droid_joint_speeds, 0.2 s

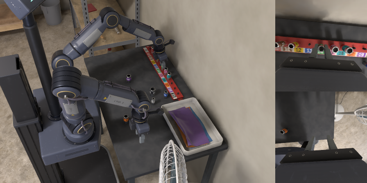R joints -20 -2 -35 124 -25 55 0, 309 -323 169, 0 0 -100, -1 -100 0, 40. L joints -4 56 -11 66 -14 44 5, 657 229 51, 23 0 -97, 0 -100 0, 20. Torso joints 504. Base. Camera 44 -1061 1225, 23 67 -70, 94 -33 0

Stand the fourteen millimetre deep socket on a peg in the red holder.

[0.00, 0.00, 0.00, 0.00, 0.00, 0.00, 0.00, 0.63, 0.01, 0.02, 0.00, 0.00, 0.00, -0.02, 0.00, 0.89, 0.000, 0.000, 0.000, 0.00]
